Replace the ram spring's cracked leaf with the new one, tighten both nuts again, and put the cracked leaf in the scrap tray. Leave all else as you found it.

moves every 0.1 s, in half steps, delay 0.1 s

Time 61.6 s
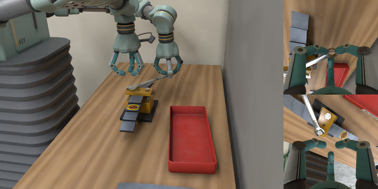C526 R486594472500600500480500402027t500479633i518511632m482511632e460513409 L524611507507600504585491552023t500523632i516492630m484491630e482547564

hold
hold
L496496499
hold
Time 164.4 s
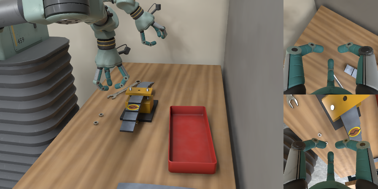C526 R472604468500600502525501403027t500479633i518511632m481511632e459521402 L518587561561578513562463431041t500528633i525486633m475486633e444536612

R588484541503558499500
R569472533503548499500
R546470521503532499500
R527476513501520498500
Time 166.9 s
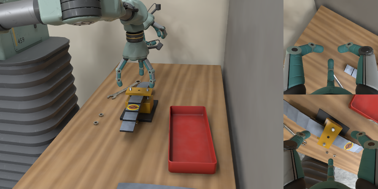C526 R493602478501600503480503402113t500434647i555532647m444532647e463525414 L518587561561578513562463431041t500528633i525486633m475486633e444536612

R497518498500498500500t500506500i491495500m509495500
R498518499t500507500i496498500m504498500
R498516499500498500500t500508500i497498500m503498500
R498516499t500499500i497498500m503498500
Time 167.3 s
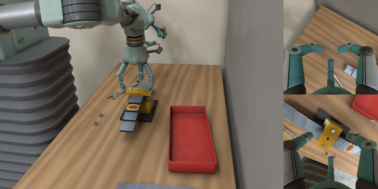C526 R493606478501600503481503402094t500442647i546527647m453527647e463527414 L517587561561578513562463431041t500528633i525486633m475486633e444536612

R497516498t500506500i485491498m515491498
R497516498t500503500i499500500m501500500
R497516498t500501500i502501500m499501500
R497514498t500501500i507504501m493504501
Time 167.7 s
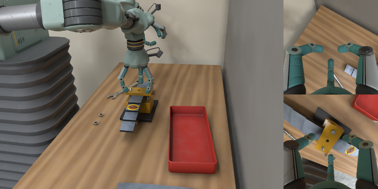C526 R493609478500600503482503402080t500447647i539523646m460523646e464529415 L518587561561578513562463431041t500528633i525486633m475486633e444536612

R497512498
Rt500502500m498501500
hold
hold
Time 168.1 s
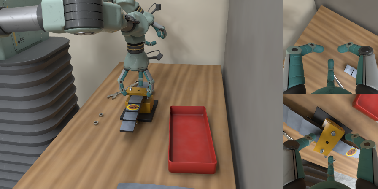C526 R493612478500600503482503402088t500447647i544526647m455526647e464531415 L518587561561578513562463431041t500528633i525486633m475486633e444536612

hold
R497500498
R498504499
R498508499
R498508499
R497506498
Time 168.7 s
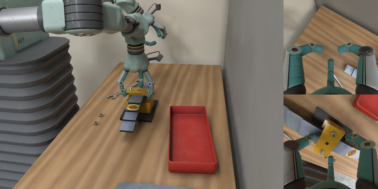C526 R493613478500600503482503402088t500447647i544526647m455526647e464532415 L517587561561578513562463431041t500528633i525486633m475486633e444536612

R497506498
R497506498
R497508498
R497496498
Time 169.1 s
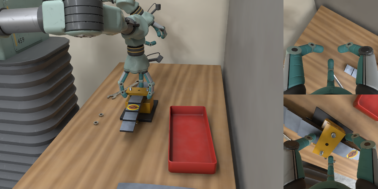C526 R493614478501600504482504402088t500448647i544526647m455526647e464533415 L517587561561578513562463431041t500528633i525486633m475486633e444536612

hold
Rt500501500
hold
hold
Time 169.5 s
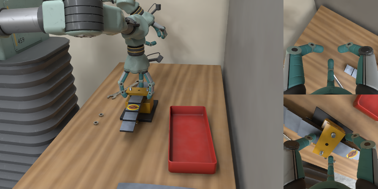C526 R493614478500600504482504402088t500448647i544526647m455526647e464533415 L518587561561578513562463431041t500528633i525486633m475486633e444536612

hold
Rt500505500i496498500m504498500
hold
Rt500505500i496498500m504497500
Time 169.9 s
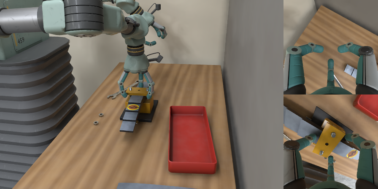C526 R493613478500600503482503402084t500450647i543525647m456525647e464532415 L517587561561578513562463431041t500528633i525486633m475486633e444536612

Rt500505500i496497500m504497500
Rt500505500i496497500m504497500
Rt500505500i496497500m504498500
Rt500505500i495498500m505498500
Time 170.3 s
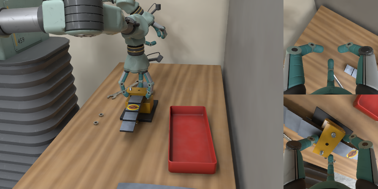C526 R493613478501600503482503402073t500455647i538522647m461522647e464532415 L517587561561578513562463431041t500528633i525486633m475486633e444536612

Rt500505500i495498500m505498500
Rt500500499i495497500m505497500
R497500498t500499500i499499500m505497500
R497502498m505497500
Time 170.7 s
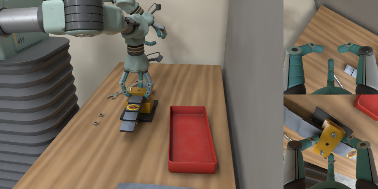C526 R493613478500600503482503402066t500456647i534520647m466520647e464532415 L517587561561578513562463431041t500528633i525486633m475486633e444536612

Rm505497499
Rm505496499
hold
Rt500504500i495497499
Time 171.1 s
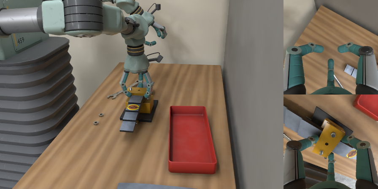C526 R493613478501600504482504402064t500456647i534520647m470519647e464533415 L517587561561578513562463431041t500528633i525486633m475486633e444536612

Rt500508498i490494497m508494497
Rt500513497i485491495m513491495
R497502498i489492496
R497502498t500513498i492491498m510490497
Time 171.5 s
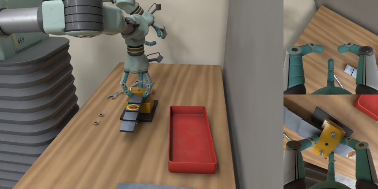C526 R493614478501600504482504402056t500457646i526519645m473518645e464533415 L517587561561578513562463431041t500528633i525486633m475486633e444536612

Ri496491498
hold
hold
Ri496491498m509489496
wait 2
R497500501i497490498m508488496
R497496501
R497494501
R497490501
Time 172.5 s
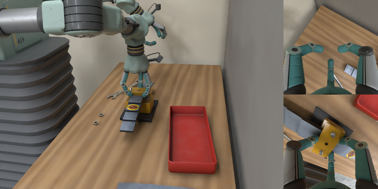C526 R493613478500600504481504402055t500456646i526517645m474517646e464533415 L518587561561578513562463431041t500528633i525486633m475486633e444536612

R497488501i498490498m507488496
R497484501
R497480501
R497478501i499490498m506488496
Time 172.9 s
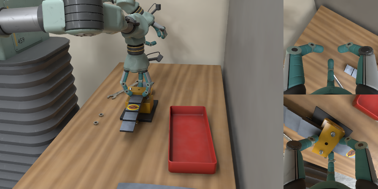C526 R493612478500600503482503402055t500456646i527517645m474516646e464532415 L518587561561578513562463431041t500528633i525486633m475486633e444536612

R497474501
R497472501
R499470502
R499466502
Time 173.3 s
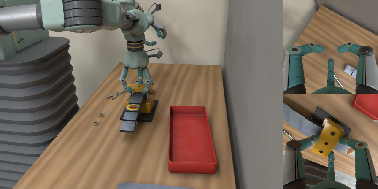C526 R493609478500600503482503402055t500456647i527517645m474516646e464530415 L518587561561578513562463431041t500528633i525486633m475486633e444536613

R500464500
R497468498t500515497i498492499m504489497
R498478496
hold
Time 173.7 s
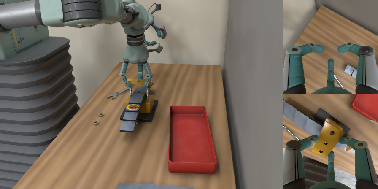C526 R493604478500600503482503402055t500455647i528515646m475516645e463526415 L518587561561578513562463431041t500528633i525486633m475486633e444536613

hold
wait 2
R494492498500502500500
R491490499500506500500
R486490496500512500500
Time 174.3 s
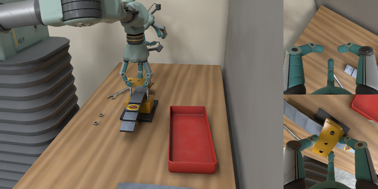C526 R493604478500600503482503402055t500455647i528515646m475516645e463526415 L518587561561578513562463431041t500528633i525486633m475486633e444536612

R482492495501516498500
R477494492500522500500
R472496491500526500500
R466496490500532500500
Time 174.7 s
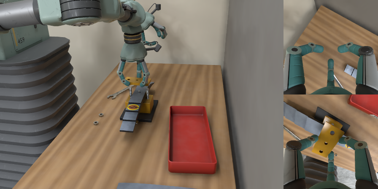C526 R490603478501600503473503404055t500455647i528515646m475516645e463525413 L518587561561578513562463431041t500528633i525486633m475486633e444536612

R462496489500538500500
R459496490500542500500
R457496489500544500500
R456496488498544499500
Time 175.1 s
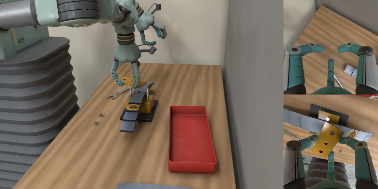C526 R485603476501600502452503412055t500455647i528515646m475516645e462525410 L518587561561578513562463431041t500528633i525486633m475486633e444536612

R456494488497544501500
R454494489498544499500
R457496489500546500500
R456496488500546500500
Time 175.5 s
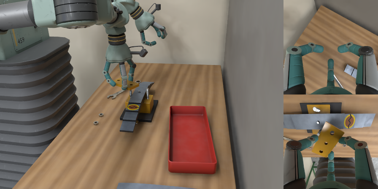C526 R477603474502600501431502428055t500455647i528515646m475516645e462525407 L518587561561578513562463431041t500528633i525486633m475486633e444536612

R456496488500546500500
R456494488498544499500
R456496488498544499500
R457498489498544499500
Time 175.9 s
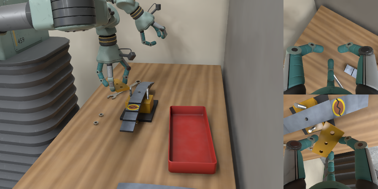C526 R470603472502600500413502450055t500455647i528515646m475516645e461527404 L518587561561578513562463431041t500528633i525486633m475486633e444536612

R454504489500546500500
R456516490501546498500
R456530488501546498500
R456548488499546497500
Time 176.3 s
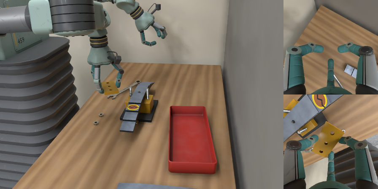C526 R462604470502600499403502476055t500455647i528515646m475516645e461530403 L517587561561578513562463431041t500528633i525486633m475486633e444536612

R457560489499544497500
R459564490499542497500
R463560490499536497500
R469554492500530500500
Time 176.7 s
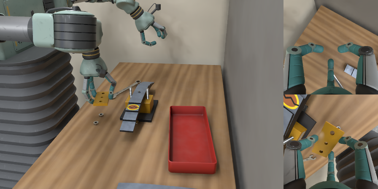C526 R455615468503600498400503503055t500455647i528515646m475516645e461540402 L518587561561578513562463431041t500528633i525486633m475486633e444536612

R476548494500522500500
R484542495500514500500
R491538496
R497528498
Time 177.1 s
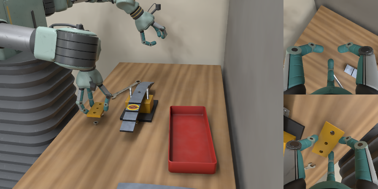C526 R451624467503600497402504519055t500455647i528515646m475516645e460549402 L517587561561578513562463431041t500528633i525486633m475486633e444536612

R498516499
R498506499
hold
hold
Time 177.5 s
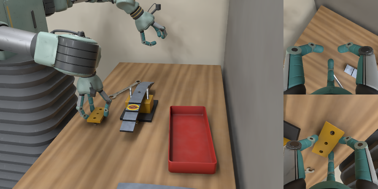C526 R451629467503600497402504520055t500455647i528515646m475516645e460553402 L518587561561578513562463431041t500528633i525486633m475486633e444536612

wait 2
R498498499499502497500
R498502499
R498506499
R497506498501500498500
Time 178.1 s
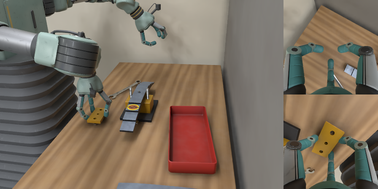C526 R451629467504600497402504520055t500455647i528515646m475516645e460553402 L518587561561578513562463431041t500528633i525486633m475486633e444536612

R497506498
R497506498
hold
R498500499
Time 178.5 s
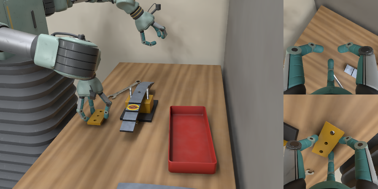C526 R451631467504600497402505520055t500455647i528515646m475516645e459554402 L518587561561578513562463431041t500528633i525486633m475486633e444536612

R498496499
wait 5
R497498498t500510498i498495499m503495499
Rt500502500i500499500m501498500
Rt500499500i501501500m499500500
Rt500498500i502501500m498501500
Rt500497500i504502500m496501500
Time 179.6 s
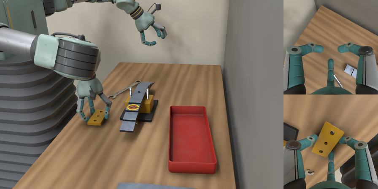C526 R451631467504600497402505520057t500453647i528516646m474517646e459554402 L517587561561578513562463431041t500528633i525486633m475486633e444536612

Rt500495500i507503500m493503500
R498498499t500491500i514508501m483508501
Rt500495500m486507501
Rt500500499i508505500
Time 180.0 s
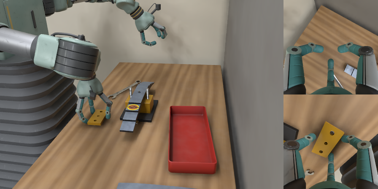C526 R451631467504600497402505520077t500446647i538521647m464522646e459554402 L518587561561578513562463431041t500528633i525486633m475486633e444536612

Rt500505500m496502500
hold
hold
hold
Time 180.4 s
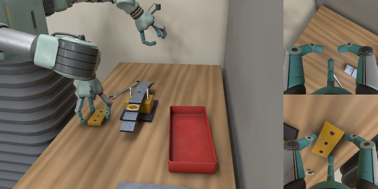C526 R451631467504600497402505520083t500450647i543525647m457525647e459554402 L517587561561578513562463431041t500528633i525486633m475486633e444536612

R498478499 L497478498
R498456499 L495462492
R498424499 L490460472497496505500
R498406496 L481476445491492511500
R504400486499498497500 L472498415486486517500
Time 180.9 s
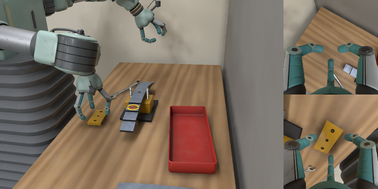C526 R451625467504600497402505520083t500450647i543525647m457525647e460550402 L517582560560579513563463431041t500528633i525486633m475486633e445535612

R512410470499494494500 L467514397484484521500
R525434447495490490500 L463526388482482524500
R536458426494486484500 L463528385482482524500
R547478409491482480500 L463528385484480525500
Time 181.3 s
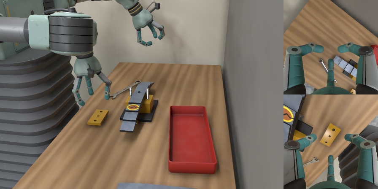C526 R454609463508600496402508517083t500450647i543525647m457525647e459537397 L512584543550586510573465441041t500528633i525486633m475486633e457533603

R553490401491480477500 L463530385485480523500
R556494396489478476500 L463528385486480525500
R554492395489478476500 L462530387486480525500
R554484395488478475500 L463528388486480525500
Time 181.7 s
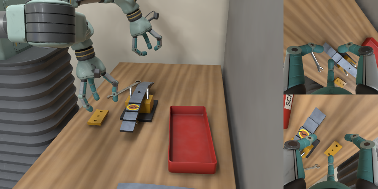C526 R464607446521597493402522505083t500450647i543525647m457525647e453530383 L506590523535593506584471454041t500528633i525486633m475486633e470536588

R554474399486480477500 L463530388486478525500
R553464401486480477500e437458432 L463528388489478524500
R553456404485482479500 L464528391489480524500
R552450402485482479500 L466526402490482522500
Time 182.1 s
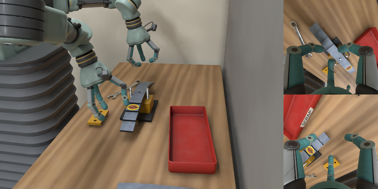C526 R474603428536593489407535490083t500450647i543525647m457525647e442524370 L499596503520598503593482468041t500528633i525486633m475486633e480542571

R552448402485482479500 L471522417492484519500
R552448402485482479500 L479514441496488514500
R551450407483484479500 L486510462497492508500
R545454417483486482500 L493502481498496503500
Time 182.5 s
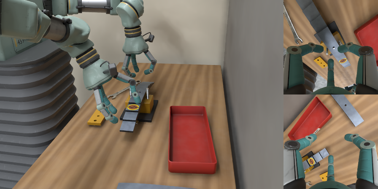C526 R484595410549586487414545476083t500450647i543525647m457525647e429518358 L494601487508600500597493478041t500528633i525486633m475486633e484548557

R539460430487488484500
R527470451490492489500
R518480469493494493500 L498498503
R509488487
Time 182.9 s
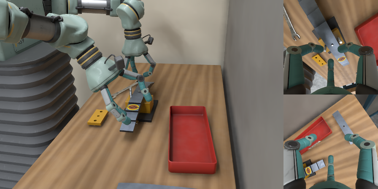C526 R492588396558580484421551466083t500450647i543525647m457525647e419517352 L493601484506600499598494480041t500528633i525486633m475486633e484549554

hold
R499496502
hold
hold
hold
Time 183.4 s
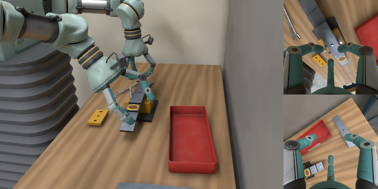C526 R494587394560579483422551464083t500450647i543525647m457525647e418516352 L493601484506600499598494480041t500528633i525486633m475486633e484549554

L499498502
R498498506e508496505 L499498504
Re508494505
R498496506 L499498504
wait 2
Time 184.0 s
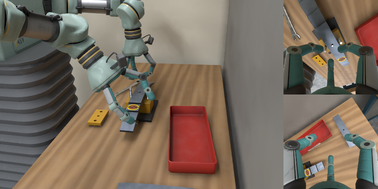C526 R494587395560578483422551464083t500450647i543525647m457525647e419515352 L493601485506600499598494480041t500528633i525486633m475486633e484549555

hold
Lt500501501i500500501m500500501
Lt500510508i508495508m492495508
Lt500528515i525486515m475486515
Lt500542513i539478513m461478513
Lt500541505i536479505m464479505
